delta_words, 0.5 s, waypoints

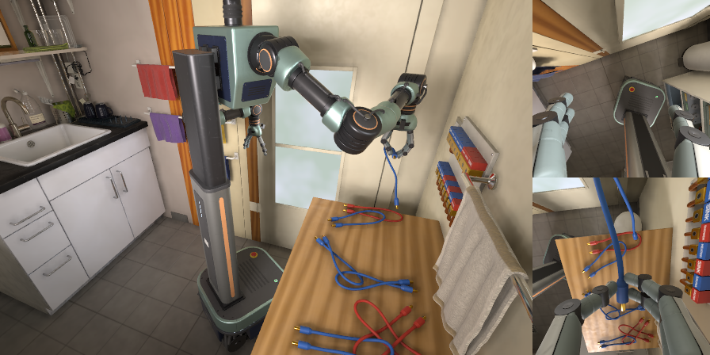R 458 421 881, 0 100 0, 92 0 -40, 9, tips 0 -13 144, 12 12 147, -12 15 146. L -73 631 1388, 0 100 0, 75 0 -66, 126, tips 0 75 145, 12 -74 147, -12 -74 147. Base. Camera 1523, -1 51 86, 100 2 0

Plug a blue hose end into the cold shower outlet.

R down 1 away 1 tipaway 0 close 9t500531481i500472485m500475488 L right 0 ccw 1 B500500500
